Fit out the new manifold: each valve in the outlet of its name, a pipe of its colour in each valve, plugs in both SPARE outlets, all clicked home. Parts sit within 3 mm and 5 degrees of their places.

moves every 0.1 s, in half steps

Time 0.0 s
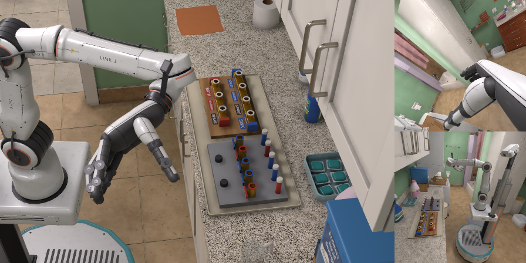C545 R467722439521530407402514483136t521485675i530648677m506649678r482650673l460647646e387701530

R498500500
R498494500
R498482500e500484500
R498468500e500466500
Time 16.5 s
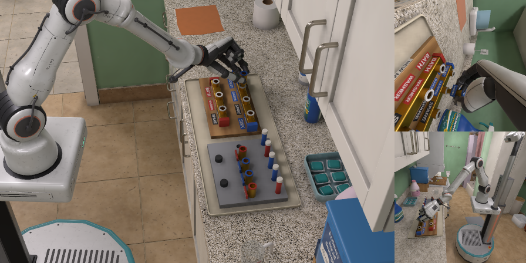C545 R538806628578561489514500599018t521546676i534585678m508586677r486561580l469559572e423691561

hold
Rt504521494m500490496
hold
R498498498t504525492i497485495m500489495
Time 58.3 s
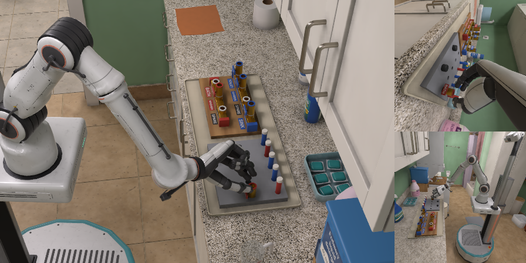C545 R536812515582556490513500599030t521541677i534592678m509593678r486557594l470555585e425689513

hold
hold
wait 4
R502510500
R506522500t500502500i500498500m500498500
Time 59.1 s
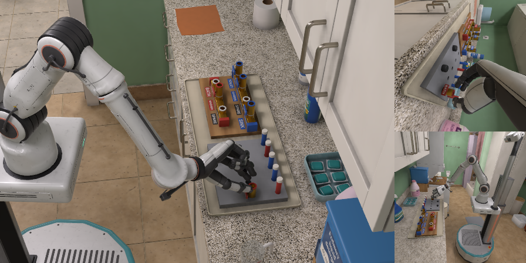C545 R536813516582556490513500599030t521541677i534592678m509593678r486557594l470555585e426689513

R508530500t501504499i500497499m500499500l501500500
R506530500t501510498i499494499m500496499r500501497l501501497
R504522500t500504500i500495500m500496500r500500501l501500500
R500510500t500496501r500500501l500500501
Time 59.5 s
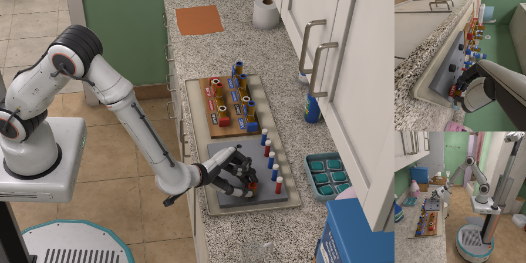C545 R538819516582556490513500599020t521546676i533587678m509589677r486557592l470556583e430693511

R498504500t501502500i500499500m500499500r500500501l500500501
Rt502513496i499496498m500497498r500500496l500501497
Rt502517495i499496498m500495498
Rt502512496m500496498r500500496l501501496
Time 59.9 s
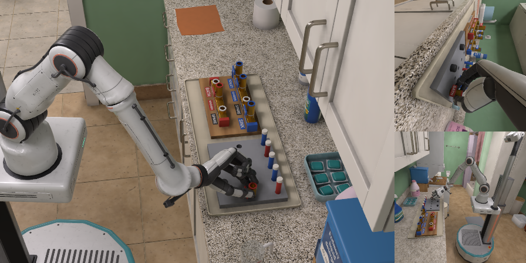C545 R538819516582556490513500599019t521547676i534587678m509588677r486557591l470556582e431694511

R498496502t502512497i499494498m499495498r500500496l501501496
R498482502t502513496m499494497r500500496
R498464506t502511497m500495498r500501496l500501497
R494444528t502514496i499493498m500494498r500501496l500501497
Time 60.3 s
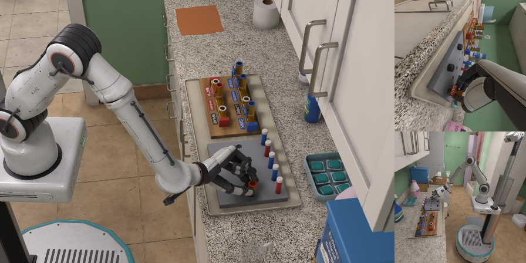C545 R538816516582556489513500599018t522548675i534586678m509588677r486558586l470557577e429692512

R488434556t502513496r500501496l500501497
R482440578t502515495i498492497m500493497r500501496l500501497
R480450590t502517495i498491497m500492497l500501497
R477460596t502518494i498490497r499502498
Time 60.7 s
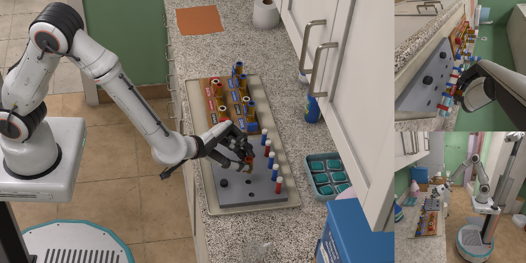C545 R535804531582556489513500599018t522548675i533587677m509588677r486559581l469559573e418683522

R477462598500498500500t501519494i499489497m499491497
R477466598502498502500r499502499
R477468598
R477472598
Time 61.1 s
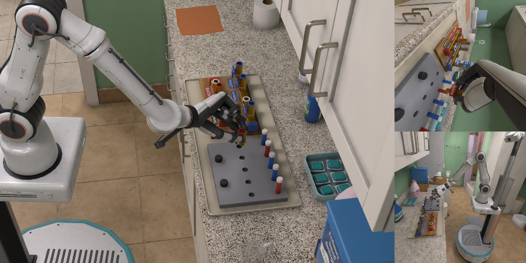C545 R531797553581557489513500599017t522548675i534586678m509588677r486561580l469559572e409679531

R477472600500498502500
R477474600
R477476600502500502500
R475480602
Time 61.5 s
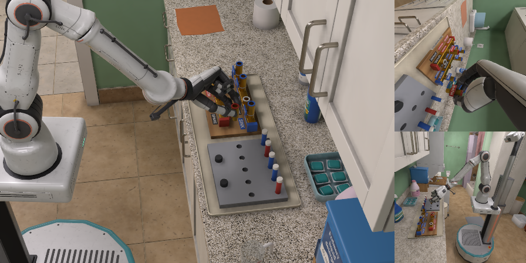C545 R526792575580559489514501599017t522548675i534586678m509588677r485561580l469559572e402676537

R477482600
R477484600502498500500
R477488602502498502500
R475492604
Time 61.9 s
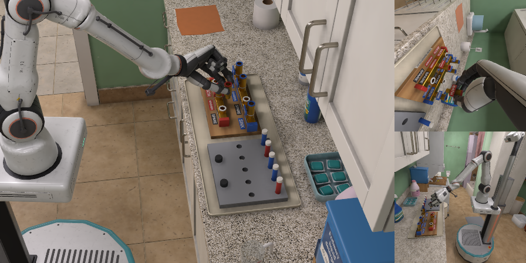C545 R522789597579560488514501599017t522548675i534586678m509588677r485561580l469559572e399676541

R475496604
R477502602502498500500
R477512600502500502500
R478526594
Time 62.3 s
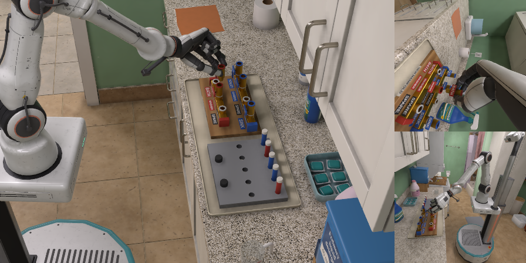C545 R517790620578561488514501599017t522548675i534586678m509588677r485561580l469559572e402678549

R480540584
R488548556
R494548528
R496534506
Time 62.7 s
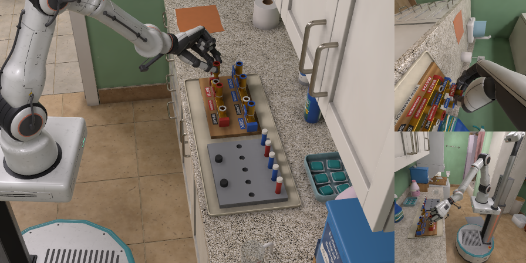C545 R514800633578561488515501599017t522548675i534586678m509588677r485561580l469559572e408683559

R498514500
R500502498
hold
R500498496
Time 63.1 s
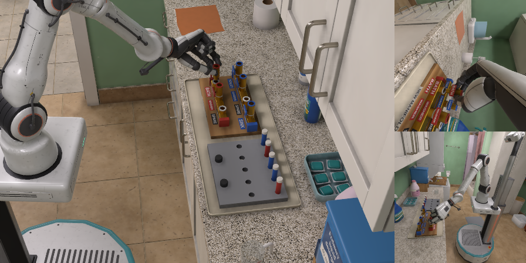C545 R514802634579561489514500599017t522548675i534586678m509588677r485561580l469559572e409684560

hold
hold
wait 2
R498498496
hold
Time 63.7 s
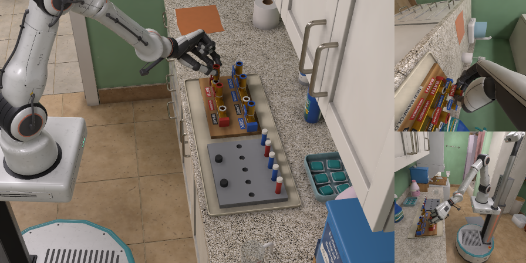C545 R514802633579561489514500599017t522548675i534586678m509588677r485561580l469559572e409684560

hold
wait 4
R498500496
R498504496
R498510496
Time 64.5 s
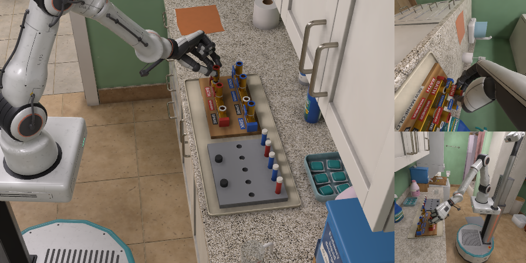C545 R514803633579561489514500599017t522548675i534586678m509588677r485561580l469559572e410684560

R498512498
R498508498
R498502498
hold
hold
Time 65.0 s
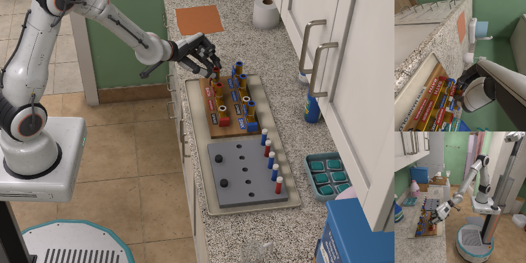C545 R514805633579561489514500599017t522548675i534586678m509588677r485561580l469559572e411685561

R498506496502498500500t502525491i497486495m500489495
R498516494504496502500t503526491i497485495m500488495
R496526494502498502500t503527491m499487495
R494530498500504500500
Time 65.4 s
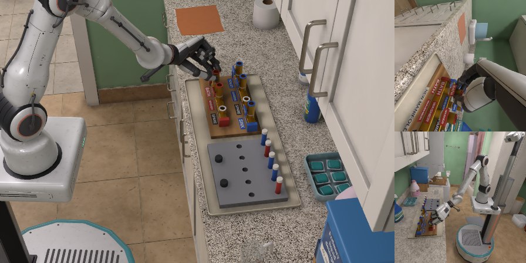C545 R514808633578561491512498599017t521549675i533586678m509588677r485561580l469559572e413686562

R490538500500512500500i498485495
R490546498500518502500
R492544496498514504500
R494536494498508504500
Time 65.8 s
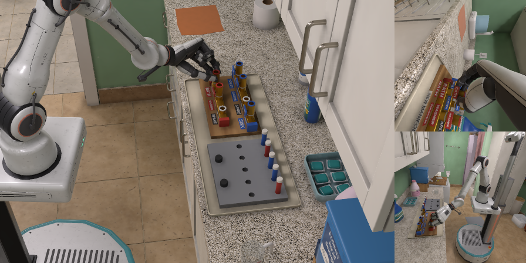C545 R513811633578560484522497598016t511548675i533583677m508588677r485561580l469559572e413688566

R498516492498502506500t513528491i499488496
R502498492498498506500
R502492492498494504500
R500488494
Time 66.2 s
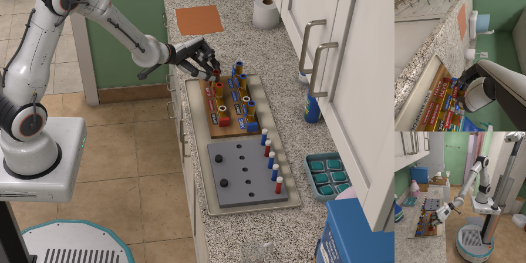C545 R513810633577561484521499598016t514549675i534584678m508588678r485561580l469559572e412687565

R500488494
Rt508526491
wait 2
R500494498t503513496i498493498m500492497
R500496498t499500500i500499500m500499500
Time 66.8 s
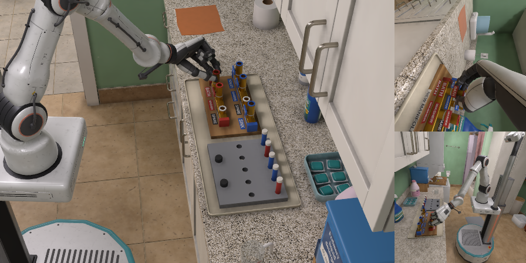C545 R513810633577562485520499598017t515549675i534586678m509589678r485561580l469559572e412686564

Rt500499500i500501500m500501500
Rt500499500i500502500m500502500
Rt501498500i500502500
R498498498t500498500i500502500m500502500
Rt500497500i500503500m500503500
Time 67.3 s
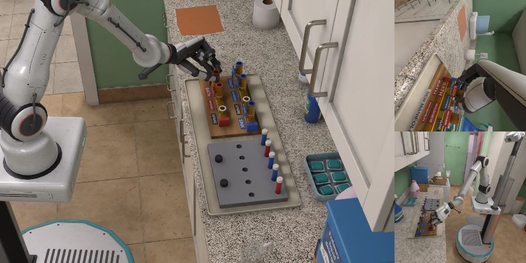C545 R514809633577562485521499598023t515546676i535589678m509592678r485561580l469559572e412686564

hold
R494486498t501498500i500502500m500500499r500499502l500499502
R492468498500498500500t504498501i499501500r501498506l499499502
R496444486t505498501m500498500r501498505l500497507
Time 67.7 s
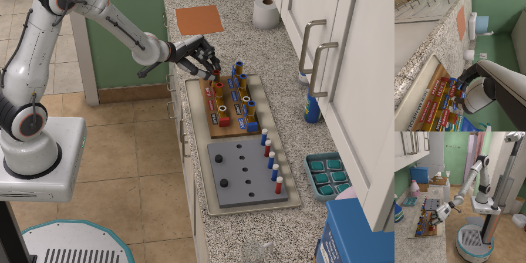C545 R513806633577562485520499598028t517543676i535592678m509593678r486559582l468558574e410685563

R502432470500496500500t505500501i499498500r500498511l501497511
R516440444500496500500t503502500l502498509
R532462418500496498500t502507499i499495499m500498499r499500504l501500502
R542480406t501500500i500500499m500498500r500500502l501500501
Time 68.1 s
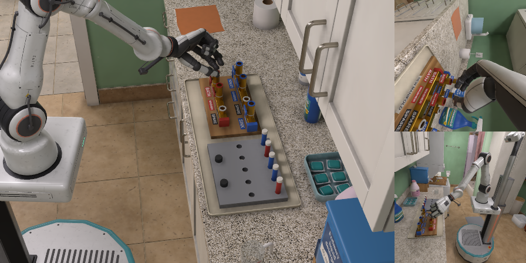C545 R516795622578561488517498599024t521545676i533589678m509592678r486557592l470555584e405680552

R542490404498500498500t500498500i500501500
R542498406496500496500
R545500404498500494500
R543506406498502496500
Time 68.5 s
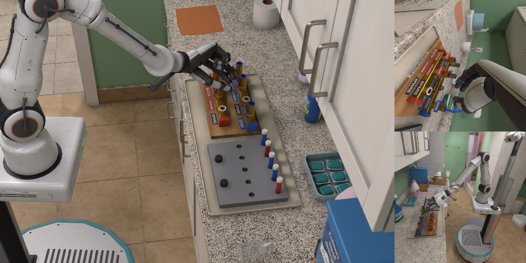C545 R526794602580559488516499599026t522543676i533590678m509590678r486557594l470555585e406679545

R540510408498506496500
R542516408498506496500
R544522410498506496500
R544532416498506496500
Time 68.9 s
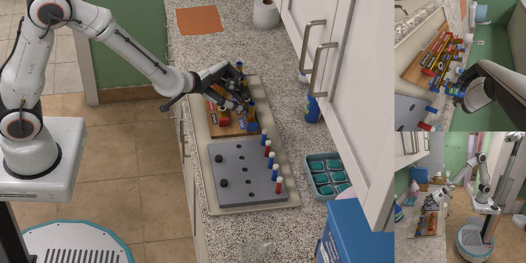C545 R535797582581557485519499598026t522543676i533590678m509590678r486557594l470555585e413681541

R542540426498504496500
R534542446
R522538470
R512524488
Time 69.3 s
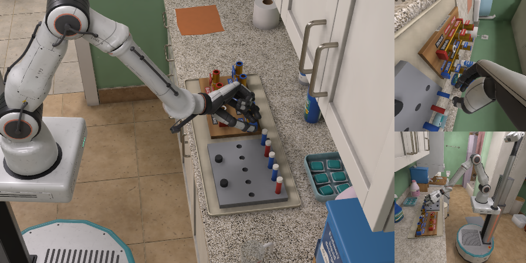C545 R543806570582555484520500598026t522543676i533590678m509590678r486557594l470555585e424686539

R506512494
hold
hold
hold
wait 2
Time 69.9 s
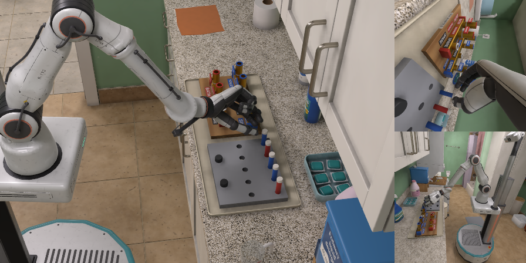C545 R544808569582555483520500598026t522543676i533590678m509590678r486557594l470555585e425687539

hold
hold
R510514496
R524532494500502500500
R530540492
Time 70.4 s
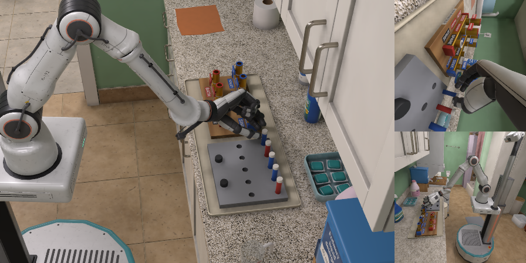C545 R548813569581556482521500598026t522543676i533590678m509590678r486557594l470555585e429690539

R528536492t500502500i500497500m500497500
R518522494t500504500i500495500m500495500
R508510496i500495500m500495500
Rt500503500i500495500m500494500
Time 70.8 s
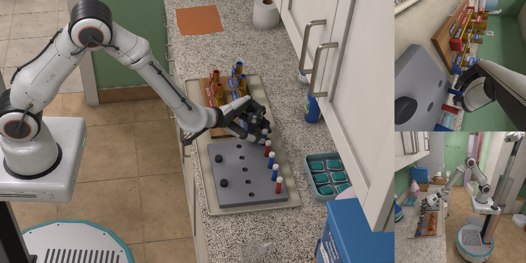C545 R552818568581555482521500598017t522547676i533585678m509585678r486557594l470555585e435694539

Rt500503500i500495500m500495500
Rt500503501i500495500m500494500
Rt500504501i500494500m500494500
R498496498t500499500i500500499m500498500
